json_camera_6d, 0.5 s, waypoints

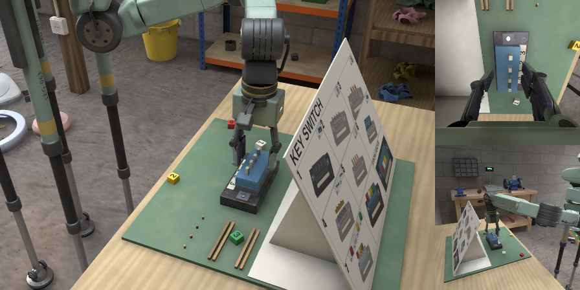R 75 23 909, 1 81 59, -92 -22 32, 55. Base. Camera 642, -1 -81 -59
{"arm": {"position": [0.075, 0.023, 0.909], "rotation": [-0.390, 0.543, -0.744, -0.921, -0.225, 0.319], "gripper": 0.055}, "base": [0.000, 0.000, 0.000]}

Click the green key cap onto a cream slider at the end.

{"arm": {"position": [0.056, 0.058, 0.847], "rotation": [0.127, 0.581, -0.804, -0.992, 0.080, -0.100], "gripper": 0.027}, "base": [0.000, 0.000, 0.000]}
